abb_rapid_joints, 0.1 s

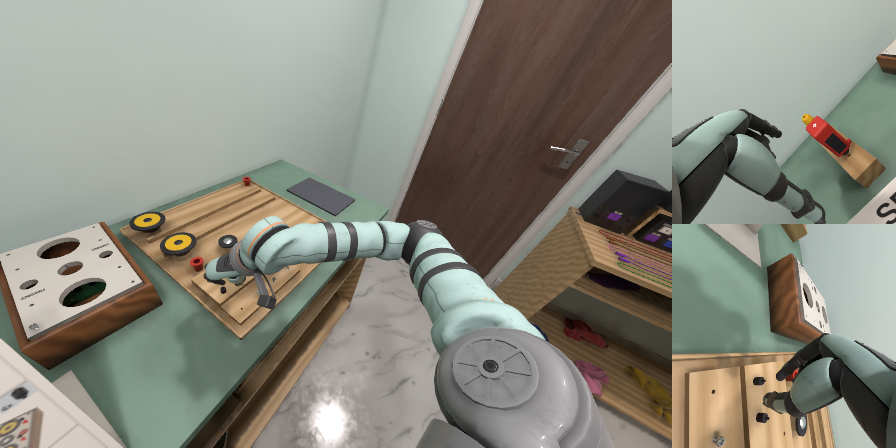R joints 60 63 -48 124 68 -78 39, 521 -156 88, 27 -21 -94, 64 77 1, 9, tips 12 24 105, 13 55 105, 5 37 62. L joints 57 127 -36 114 113 -58 53, 480 452 317, 14 3 -99, -97 -20 -14, 61, tips 13 11 103, 13 -89 104, 5 -37 63. Torso joints 163. Base. Head -43 29. Camera 183 -61 528, 51 -60 -62, -66 -73 16
T_ROB_R: MoveAbsJ [59.9,62.6,-47.7,123.9,68.4,-78.5,38.6], vmax, fine, tool0;
T_ROB_R: g_MoveTo 9.0;
T_ROB_R: Set_thumb [12.1,24.2,104.8];
T_ROB_R: Set_index [13.0,55.1,105.1];
T_ROB_R: Set_middle [5.1,36.6,62.0];
T_ROB_L: MoveAbsJ [56.9,126.8,-35.8,113.8,113.3,-58.4,52.8], vmax, fine, tool0;
T_ROB_L: g_MoveTo 61.0;
T_ROB_L: Set_thumb [12.9,10.7,103.2];
T_ROB_L: Set_index [13.0,-88.9,103.9];
T_ROB_L: Set_middle [5.0,-36.8,62.8];
Set_torso [162.8];
Set_base [0.0,0.0,0.0];
Set_head [-42.9,28.7];

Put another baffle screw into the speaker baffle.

T_ROB_R: MoveAbsJ [54.0,68.6,-45.9,126.6,65.9,-74.9,39.1], vmax, fine, tool0;
T_ROB_R: Set_thumb [12.2,24.0,104.8];
T_ROB_R: Set_index [12.9,55.3,105.0];
T_ROB_R: Set_middle [5.0,36.6,62.0];
T_ROB_L: MoveAbsJ [56.9,126.7,-35.8,113.8,113.2,-58.5,52.9], vmax, fine, tool0;
T_ROB_L: Set_thumb [12.7,10.8,103.4];
T_ROB_L: Set_index [13.7,-88.7,104.1];
T_ROB_L: Set_middle [5.5,-36.2,62.9];
Set_base [0.0,0.1,0.0];
Set_head [-42.8,28.7];
